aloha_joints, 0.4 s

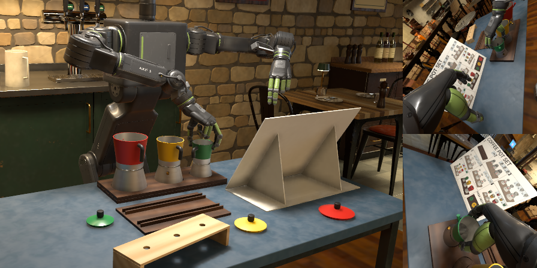R joints 90 40 -109 112 54 -45 51, 467 -66 122, 0 0 -100, 78 63 0, 59, tips 16 9 124, 24 83 125, 6 84 125, -10 41 57, -22 41 52. L joints 83 67 -74 107 97 -64 -12, 471 248 250, -1 1 -100, -64 77 1, 86, tips 15 4 124, 24 -97 125, 6 -97 125, -10 -40 66, -21 -39 59. Torso joints 472. Base. Camera 1649 -1083 567, -74 63 -26, 64 77 6
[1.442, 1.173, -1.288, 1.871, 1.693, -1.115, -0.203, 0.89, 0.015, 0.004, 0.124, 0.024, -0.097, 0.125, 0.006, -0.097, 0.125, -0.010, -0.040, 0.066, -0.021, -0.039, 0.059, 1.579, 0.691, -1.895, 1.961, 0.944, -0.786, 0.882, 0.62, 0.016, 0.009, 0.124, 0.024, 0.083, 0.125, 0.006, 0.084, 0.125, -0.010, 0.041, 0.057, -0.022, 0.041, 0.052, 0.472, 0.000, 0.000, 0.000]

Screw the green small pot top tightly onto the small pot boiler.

[1.427, 1.171, -1.270, 1.868, 1.689, -1.121, -0.204, 0.89, 0.015, 0.004, 0.124, 0.024, -0.097, 0.125, 0.006, -0.097, 0.125, -0.010, -0.041, 0.066, -0.021, -0.039, 0.059, 1.454, 0.499, -1.768, 1.981, 0.721, -1.458, 1.737, 0.46, 0.017, 0.041, 0.119, 0.022, 0.068, 0.124, 0.006, 0.068, 0.122, -0.010, 0.042, 0.056, -0.021, 0.041, 0.051, 0.472, 0.000, 0.000, 0.000]
